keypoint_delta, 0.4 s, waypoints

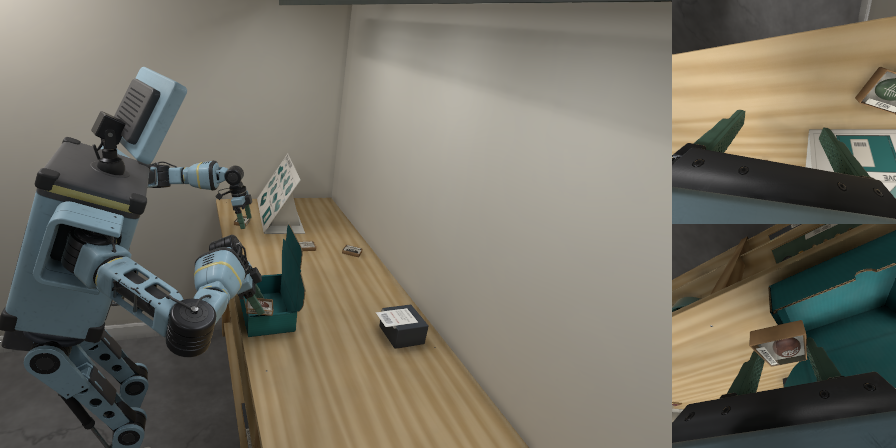R -147 783 1115, 47 88 10, -16 -2 99, 57. L -309 817 1768, 25 97 -2, 6 1 100, 104. Base. Camera 1754, 4 41 91, 99 -10 0

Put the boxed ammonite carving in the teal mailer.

R505515618533481529513484514 L453524639499500500500500500 B500500500
